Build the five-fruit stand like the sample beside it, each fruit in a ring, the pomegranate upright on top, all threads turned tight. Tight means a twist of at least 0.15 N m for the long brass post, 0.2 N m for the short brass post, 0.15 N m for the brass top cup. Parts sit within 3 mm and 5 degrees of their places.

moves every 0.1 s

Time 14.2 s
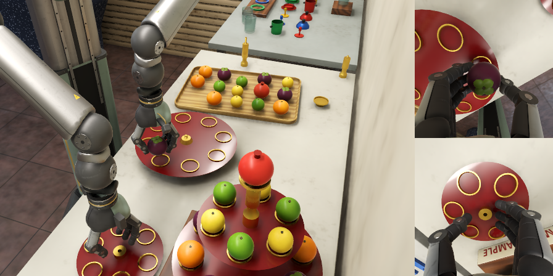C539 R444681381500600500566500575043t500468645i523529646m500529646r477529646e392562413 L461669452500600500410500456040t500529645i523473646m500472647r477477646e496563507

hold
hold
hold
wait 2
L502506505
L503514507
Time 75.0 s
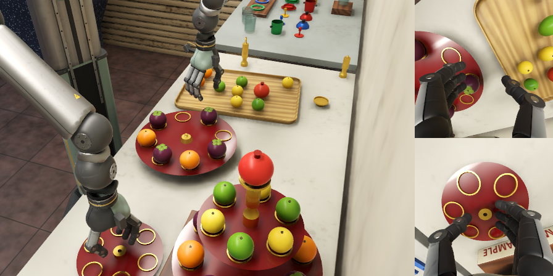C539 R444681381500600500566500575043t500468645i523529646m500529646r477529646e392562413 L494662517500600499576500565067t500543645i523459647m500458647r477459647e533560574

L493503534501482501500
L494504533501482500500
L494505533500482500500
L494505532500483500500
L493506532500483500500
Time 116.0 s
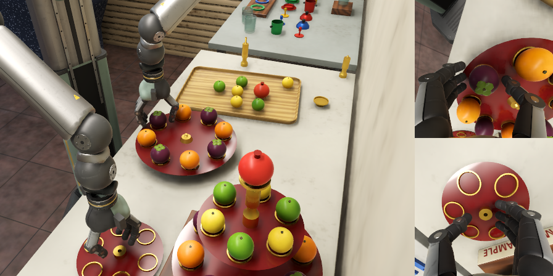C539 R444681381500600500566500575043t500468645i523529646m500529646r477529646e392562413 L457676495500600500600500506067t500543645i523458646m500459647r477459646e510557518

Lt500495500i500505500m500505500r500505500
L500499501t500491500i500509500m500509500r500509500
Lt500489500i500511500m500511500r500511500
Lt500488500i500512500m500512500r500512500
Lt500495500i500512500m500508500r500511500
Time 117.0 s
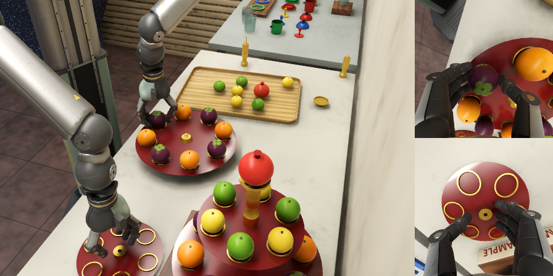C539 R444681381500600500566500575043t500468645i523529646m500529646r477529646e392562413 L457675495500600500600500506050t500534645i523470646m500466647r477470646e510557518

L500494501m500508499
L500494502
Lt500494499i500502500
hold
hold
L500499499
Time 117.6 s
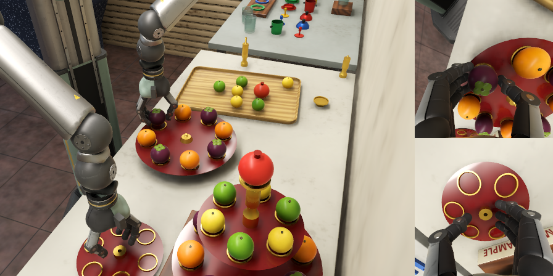C539 R444681381500600500566500575043t500468645i523529646m500529646r477529646e392562413 L457674495500600500600500506050t500533645i523473646m500466647r477472646e510555518

L500500497
L500500497
L500501500
L500502501
L500502502
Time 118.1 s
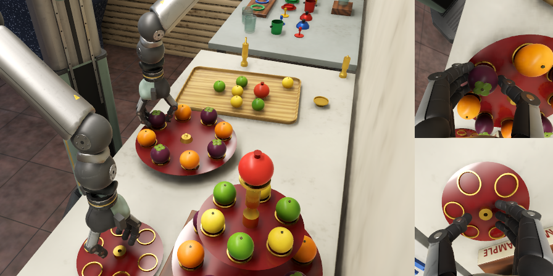C539 R444681381500600500566500575043t500468645i523529646m500529646r477529646e392562413 L457674493500600500600500506050t500533645i523473646m500466647r477472646e510556518

L500502502
L500502501t500495499m500507499r500501500
Lt500498500m500502500
Lt500501500m500499500r500499500
L500499502i500499500
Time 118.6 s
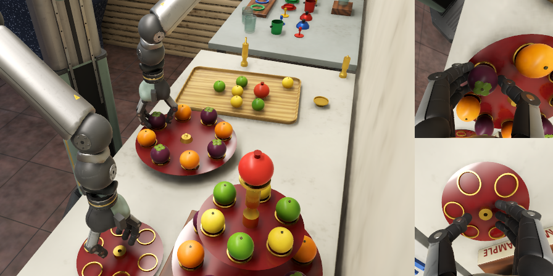C539 R444681381500600500566500575043t500468645i523529646m500529646r477529646e392562413 L457676493500600500600500506052t500534645i523473646m500464647r477472646e509557518

Lt500501500i500498500m500499500r500498500
Lt500501500m500499500r500498500
Lt500504500i500496500m500497500r500496500
Lt500508500i500491500m500493499r500491500
Lt500508500i500489500r500490500
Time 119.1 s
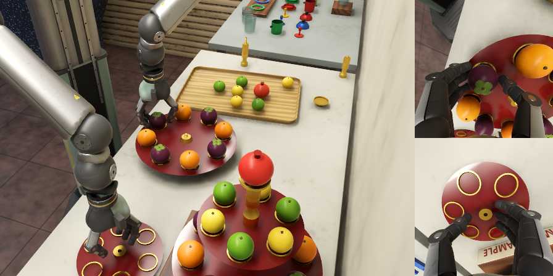C539 R444681381500600500566500575043t500468645i523529646m500529646r477529646e392562413 L457676493500600500600500506058t500537645i523469646m500461647r477468646e510557518

Lm500496499
Lt500502500m500500499
Lm500502500
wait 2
L500486501
L500472500
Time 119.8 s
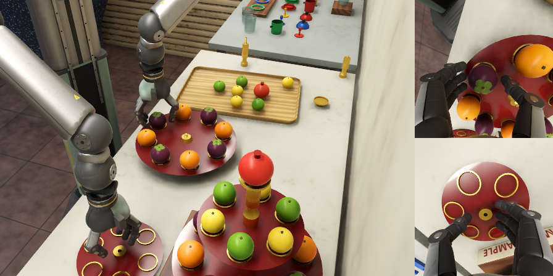C539 R444681381500600500566500575043t500468645i523529646m500529646r477529646e392562413 L457673493500600500600500506065t500542645i523460646m500459646r477460646e510555518

L498467496500498500500
L497470491500497500500t500502500i500498500m500499500r500498500
L495482483500496500500i500497500e493486491
L492494475500495500500
L491505469500494500500m500499500
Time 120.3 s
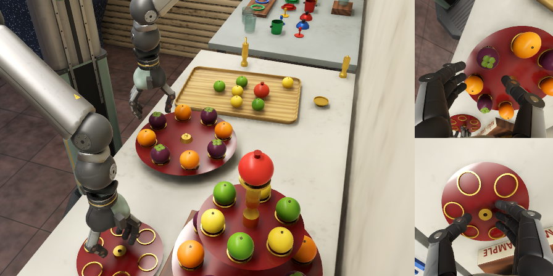C539 R444681381500600500566500575043t500468645i523529646m500529646r477529646e392562413 L455662486500600500599500512067t500543645i523458646m500459646r477459646e508547514

L491511467500494500500
L492509474500495500500
L495504484
L497501493
L499500499
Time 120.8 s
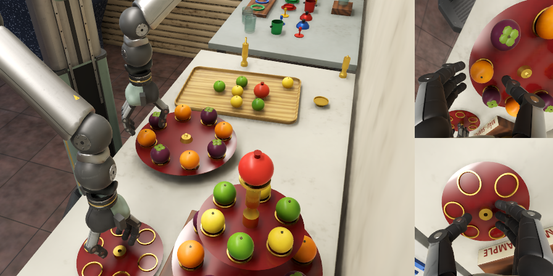C539 R444681381500600500566500575043t500468645i523529646m500529646r477529646e392562413 L451666473500600500598500519067t500543645i523458646m500458646r477459646e501551509

hold
hold
L500507499
L499516496499500500500
L498519497
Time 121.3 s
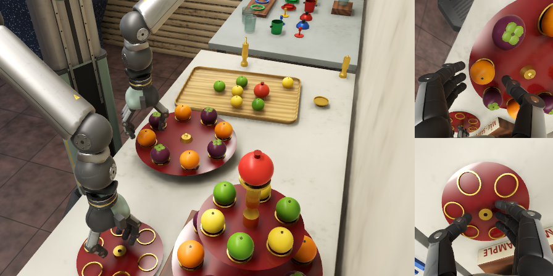C539 R444681381500600500566500575043t500468645i523529646m500529646r477529646e392562413 L451669472500600500598500519067t500543645i523458646m500458646r477459646e500554508

L499518499
L500514501
L500510502
L500505501
hold
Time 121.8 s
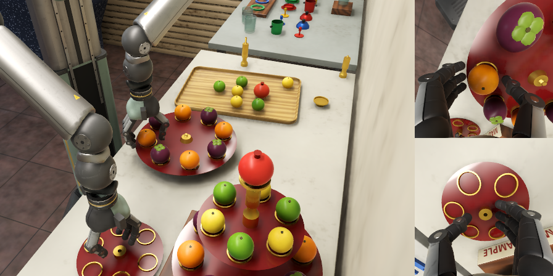C539 R444681381500600500566500575043t500468645i523529646m500529646r477529646e392562413 L451676471500600500598500519067t500543645i523458646m500458646r477459646e498559508

hold
Lt500498500i500502500m500502500r500502500
Lt500495500i500505500m500505500r500505500
Lt500491500i500509500m500509500r500509500
Lt500489500i500511500m500511500r500511500
Lt500488500i500512500m500512500r500512500
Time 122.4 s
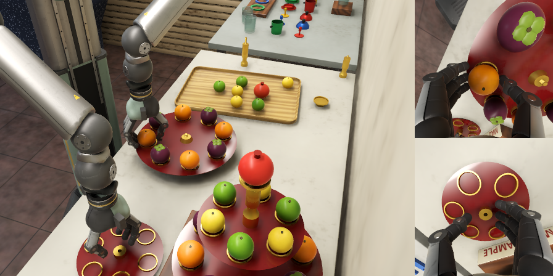C539 R444681381500600500566500575043t500468645i523529646m500529646r477529646e392562413 L451676471500600499598500519051t500536645i523467646m500467647r477468646e498559508

Lt500488500i500512500m500512500r500512500
Lt500499500i500499500m500501500r500499500
Lt500497499i500497500m500503499r500497500
Lt500495498i500497499m500504498r500496500
L500497502
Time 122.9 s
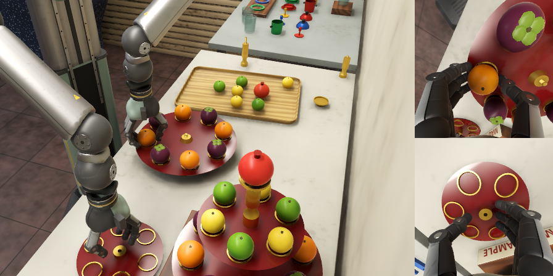C539 R444681381500600500566500575043t500468645i523529646m500529646r477529646e392562413 L451676471500600499598500519049t500533645i523470646m500466647r477471646e498559508

L500495502t500493499i500503500m500508499r500503500
L500494501
L500494501m500509499
Li500502500
hold
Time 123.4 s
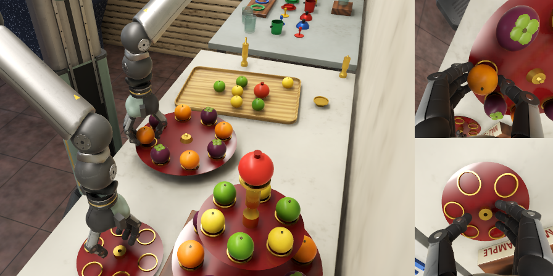C539 R444681381500600500566500575043t500468645i523529646m500529646r477529646e392562413 L451674471500600499598500519048t500532645i523472646m500466647r477473646e498558508

hold
hold
L503499502
L504499503
L503500503e501498500
L501501502e499499499
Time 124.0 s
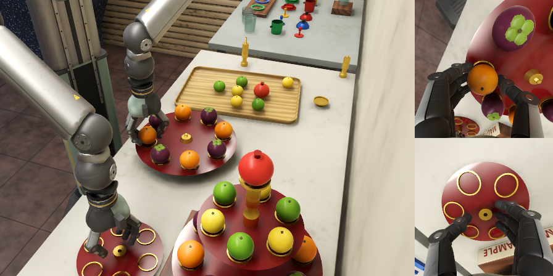C539 R444681381500600500566500575043t500468645i523529646m500529646r477529646e392562413 L452675472500600499598500519048t500532645i523472646m500466647r477473646e499557508

L500502501e498502499
L499502501e499502500
L500502502
L500502501t500496499m500507499
Lt500498500i500501500m500502500
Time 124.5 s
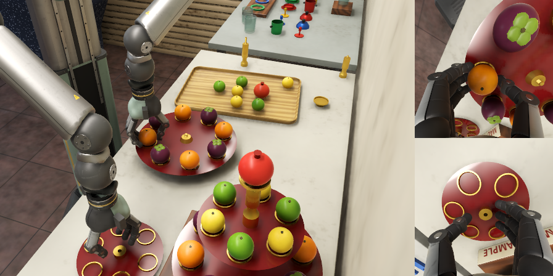C539 R444681381500600500566500575043t500468645i523529646m500529646r477529646e392562413 L452676472500600499598500519048t500532645i523472646m500466647r477473646e499558508

Lt500501500i500499500m500499500
L500499502r500499500
Lt500501500i500498500m500499500r500498500
Lt500501500m500499500
Lt500503500i500496500m500497500r500496500
Lt500508500i500492500m500493500r500491500
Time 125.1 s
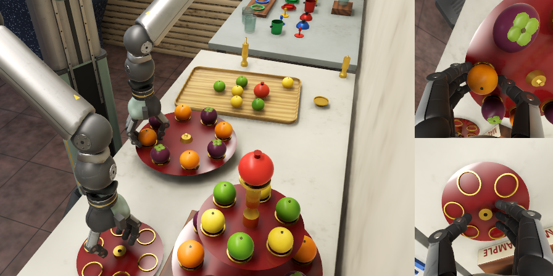C539 R444681381500600500566500575043t500468645i523529646m500529646r477529646e392562413 L452676472500600499598500519053t500534645i523470646m500463647r477471646e498558508

Lt500510499i500489500m500491499r500488500
Lt500507500m500495499
Lm500499500
Lm500502500
Lm500503500
Lm500502500
hold
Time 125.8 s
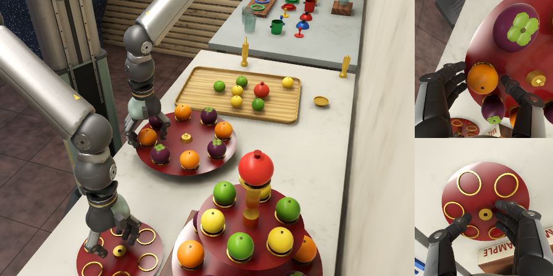C539 R444681381500600500566500575043t500468645i523529646m500529646r477529646e392562413 L452676472500600499598500519066t500542645i523460646m500459647r477460646e498558508

hold
L500485502
L501470501500499500500
L505463497500495500500
L510466494500492500500t500501500i500498500m500499500r500498500
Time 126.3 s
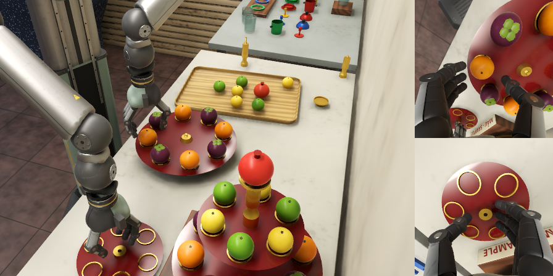C539 R444681381500600500566500575043t500468645i523529646m500529646r477529646e392562413 L454664471500600499597500523066t500542645i523460646m500459647r477460646e501552509

L518475489500487500500e508484505
L522486486500484500500e506491504
L525495483500482500500t500501500m500499500e504498503
L524501484500482501500
L522503485500482501500
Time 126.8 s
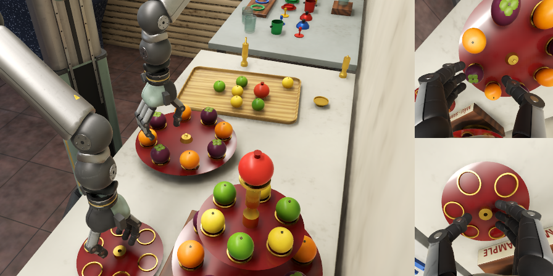C539 R444681381500600500566500575043t500468645i523529646m500529646r477529646e392562413 L466660462500600499585501552067t500543645i523458646m500458647r477458646e505548512

L521505486500482500500
L522506485500481500500
L523507484500482500500
L524508484500483500500
L525508483500484500500
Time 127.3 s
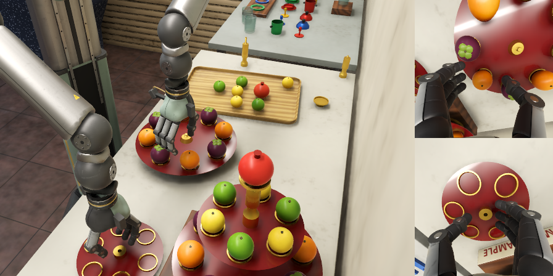C539 R444681381500600500566500575043t500468645i523529646m500529646r477529646e392562413 L477663453500600500565500576067t500543645i523458646m500458647r477458646e504553512

L521506486500489500500
L516503489499493500500
L509501495
hold
hold
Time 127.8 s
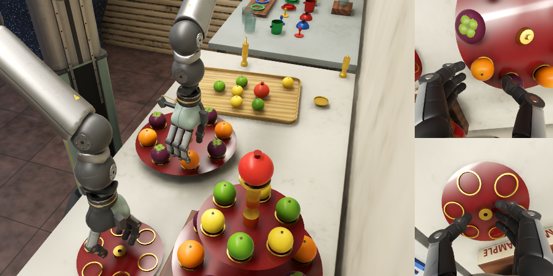C539 R444681381500600500566500575043t500468645i523529646m500529646r477529646e392562413 L485666448499600500556501583067t500543645i523458646m500458647r477458646e502556511

L500499502500500499500
L500499502
hold
L499501502
L499508500
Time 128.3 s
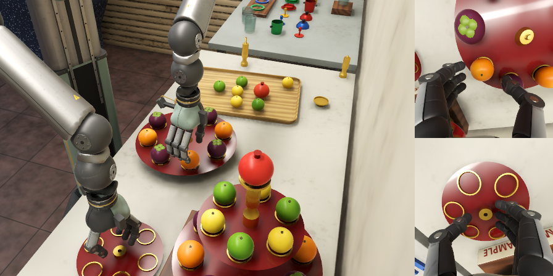C539 R444681381500600500566500575043t500468645i523529646m500529646r477529646e392562413 L484666448500600500556500583067t500543645i523458646m500458647r477458646e502556510

L498515499
L498519499
L499519500
L500515501
L500510502
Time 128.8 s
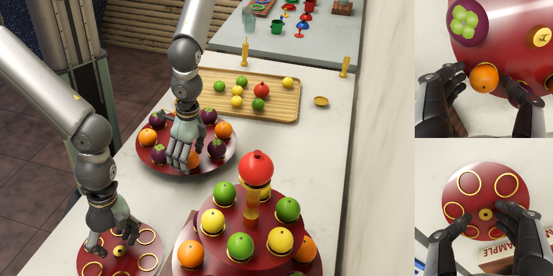C539 R444681381500600500566500575043t500468645i523529646m500529646r477529646e392562413 L484676447500600500556500583067t500543645i523458646m500458647r477458646e498563509

L500504502
L500501502
hold
Lt500498500i500502500m500502500r500502500
Lt500495500i500505500m500505500r500505500
Lt500491500i500509500m500509500r500509500
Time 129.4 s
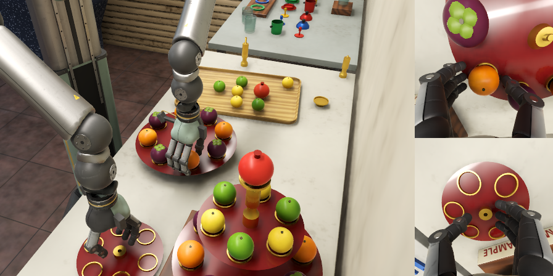C539 R444681381500600500566500575043t500468645i523529646m500529646r477529646e392562413 L484677447500600500556500583063t500541645i523461646m500461647r477461646e497564509

Lt500489500i500511500m500511500r500511500
Lt500488500i500512500m500512500r500512500
Lt500488500i500512500m500512500r500512500
Lt500498499i500499500m500501499r500499500
Lt500496499i500497500m500503499r500497500
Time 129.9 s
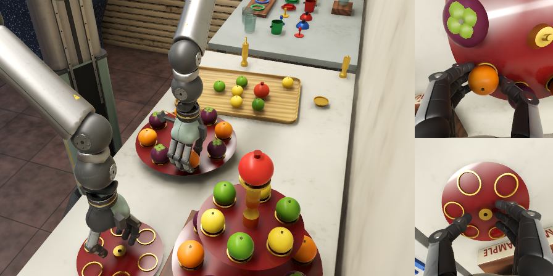C539 R444681381500600500566500575043t500468645i523529646m500529646r477529646e392562413 L484676447500600500556500583049t500533646i523472647m500467647r477473646e497563509

Lt500496498i500496500m500504498r500496500
L499497502t500493498i500502499m500508498r500502499e498496498
L499494502m500508499
L500493501t500494499
L501494502r500501500
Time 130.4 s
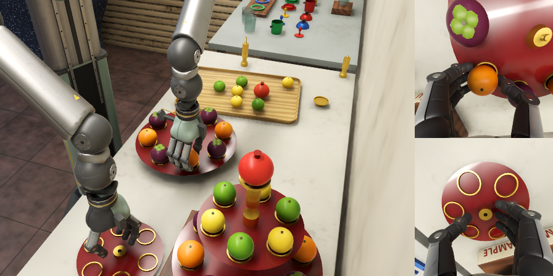C539 R444681381500600500566500575043t500468645i523529646m500529646r477529646e392562413 L484675447500600500556500583047t500531644i523472646m500466647r477473646e498562508

L500496502
Lm500509498
hold
hold
L501499504
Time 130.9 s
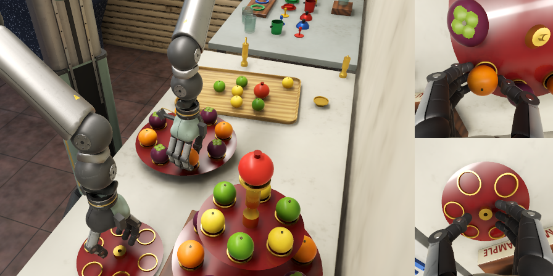C539 R444681381500600500566500575043t500468645i523529646m500529646r477529646e392562413 L484674447500600500556500583047t500531645i523473646m500467647r477473646e498561509

L501499506
L501500505
L500501503
L500502502
L500502501
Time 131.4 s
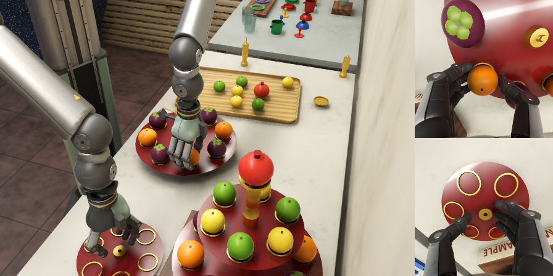C539 R444681381500600500566500575043t500468645i523529646m500529646r477529646e392562413 L484675449500600500556500583047t500531645i523473646m500467647r477473646e499562509

L500501501
L500501502t500496499m500507499
Lt500499500m500502500
Lt500501500m500499500
Li500499500r500499500
Lt500501500i500498500m500499500r500498500
Lt500501500
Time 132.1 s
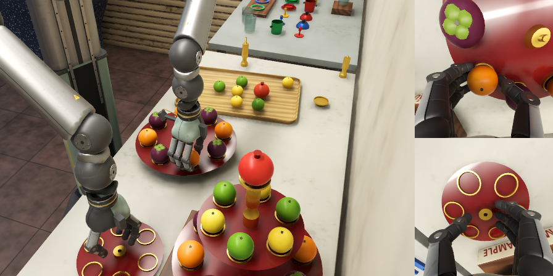C539 R444681381500600500566500575043t500468645i523529646m500529646r477529646e392562413 L484676449500600500556500583050t500533645i523472646m500465647r477472646e498562509

Lt500503500i500496500m500497500r500496500
Lt500508500i500492501m500493500r500492501
Lt500512500i500490501m500490500r500489501
Lt500508500i500491501m500494500
Lt500504500m500499500
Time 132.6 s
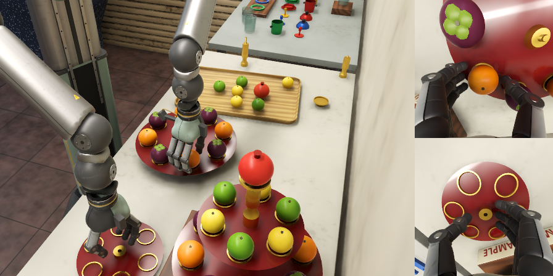C539 R444681381500600500566500575043t500468645i523529646m500529646r477529646e392562413 L484676448500600500556500583068t500542645i523461647m500456647r477461647e498562509

Li500497500m500502500
Lm500503500
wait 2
L500485502
L500471504
L504466512500499500500
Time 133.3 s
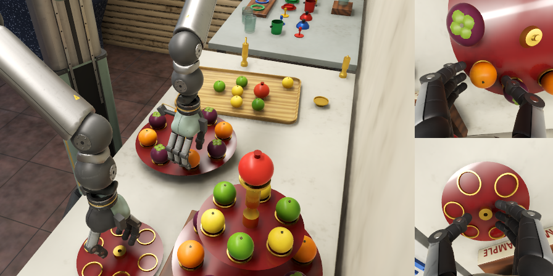C539 R444681381500600500566500575043t500468645i523529646m500529646r477529646e392562413 L484670449500600500556500583066t500542645i523460647m500459647r477460647e501558510

L507471525500496500500t500498500i500502500m500502500r500502500
L512475537500492501500t500495500i500505500m500505500r500505500e533483529
L515481548500490501500t500491500i500509500m500508500e535486535
L516486551500488500500t500495500i500505500m500505500r500505500
L516488553500486500500t500495500i500505500m500505500r500505500
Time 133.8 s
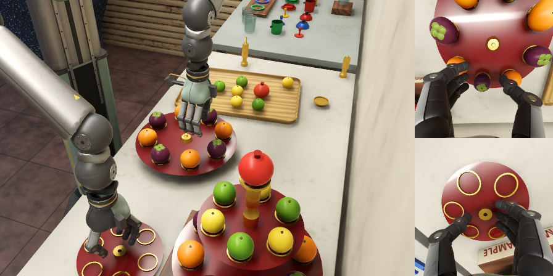C539 R444681381500600500566500575043t500468645i523529646m500529646r477529646e392562413 L491658469500600499543501590054t500536645i523466647m500465647r477464647e519550528

L516490553501485500500t500495500i500504500m500505500r500505500
L517491553501485500500t500498500i500502500m500502500r500501500e523496546
L516493552500485501500t500494499i500503499m500503499r500502499e520495548
L516495554500483501500t500498500i500502500r500502500e517495550
L516496555501482500500t500497500i500502500m500503500r500502500
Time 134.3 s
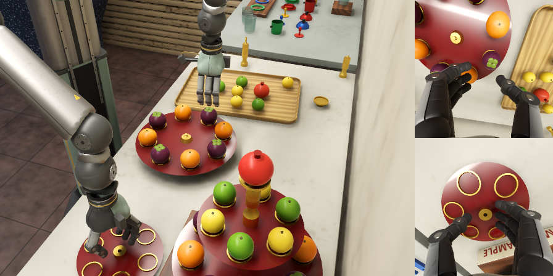C539 R444681381500600500566500575043t500468645i523529646m500529646r477529646e392562413 L500654497500600499514501599045t500532645i523470646m500469646r477469646e532547555

L517495553501482500500t500500501m500501500
L516496553500482500500
L516497554500482500500t500501500
L516498553500482500500i500499500e497498557
L516498553501481500500e494496558
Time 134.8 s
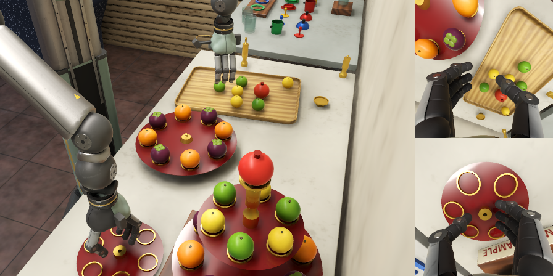C539 R444681382500600500566500575043t500468645i523529646m500529646r477529646e392562413 L508652523500600499483501599044t500532645i523471647m500470647r477470647e534546587

L516498553501481500500e489496558
L516498553500482500500
L515499552500482500500
L515500552500482500500
L516500552500482500500
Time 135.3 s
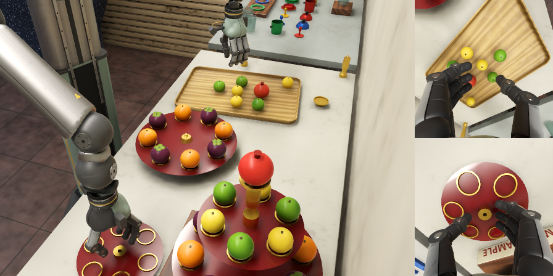C539 R444681382500600500566500575043t500468645i523529646m500529646r477529646e393562413 L518652555500600499447501585044t500532645i523470647m500470647r477470647e523546621

L516500553501482500500
L516501553501483500500
L516501553500484500500
L516502552500485500500e464502533
L515502552500486500500e467503526
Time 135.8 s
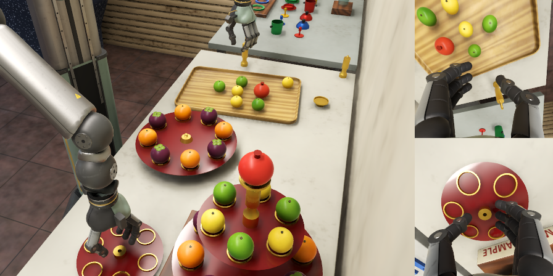C539 R444681382500600500566500575043t500468645i523529646m500529646r477529646e393562413 L526652581500600499425500566044t500532645i523470647m500470647r477470647e502546645

L515503551500487500500e470503521
L515505552500487500500
L515507550500489499500
L513508545501492500500
L510507532501496500500
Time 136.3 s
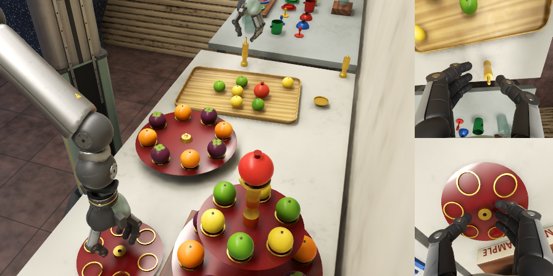C539 R444681382500600500566500575043t500468645i523529646m500529646r477529646e393562413 L535656611499600499411500546044t500532645i523470647m500470647r477470647e488546654

L505506519
L501503508500500499500
hold
hold
L499499499
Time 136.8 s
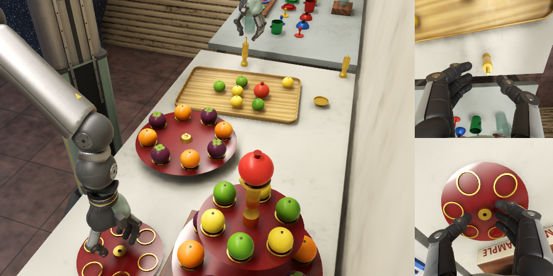C539 R444681382500600500566500575043t500468645i523529646m500529646r477529646e393562413 L537658617500600500411500545044t500532645i523470647m500470647r477470647e487545654

L498501500
L493510501499499498500e494504503
L489519501498499495500
L491525501
L495526501
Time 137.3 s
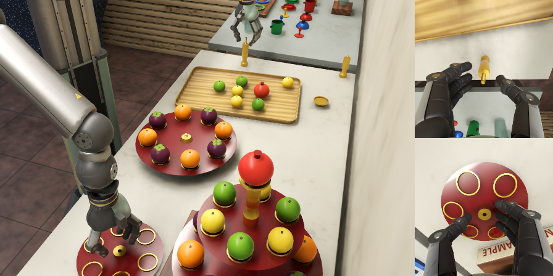C539 R444681382500600500566500575043t500468645i523529646m500529646r477529646e393562413 L534666617504600498411504545044t500532645i523470647m500470647r477470647e486547655

L499522500
L500515499e515497492
L499508500e511496494
Le505499497
hold
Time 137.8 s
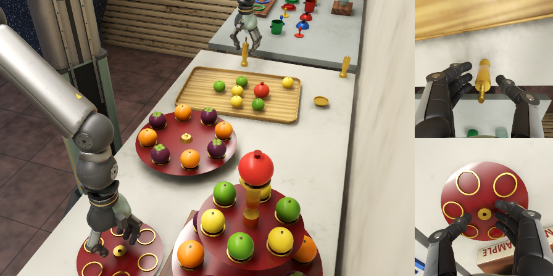C539 R444681382500600500566500575043t500468645i523529646m500529646r477529646e393562413 L534673617504600498411504545044t500532645i523470647m500470647r477470647e492546652

Lt500498500i500502500m500502500r500502500
Lt500495500i500505500m500505500r500505500
Lt500491500i500509500m500508500r500509500
Lt500489500i500511500m500511500r500511500
Lt500488500i500512500m500512500r500512500
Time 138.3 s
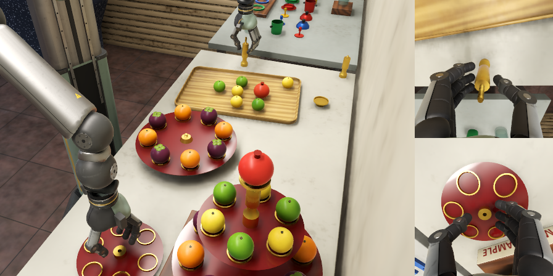C539 R444681382500600500566500575043t500468645i523529646m500529646r477529646e393562413 L534673617504600498411504545030t500525645i523477647m500477647r477477647e491546652

Lt500498500i500501500m500501500r500501500
Lt500497498i500501499m500501499r500500499
L498499500t500494497i500501499m500503498r500501499
Lt500492496i500503498m500505498r500503498
Lt500491497i500504499m500507498r500505499
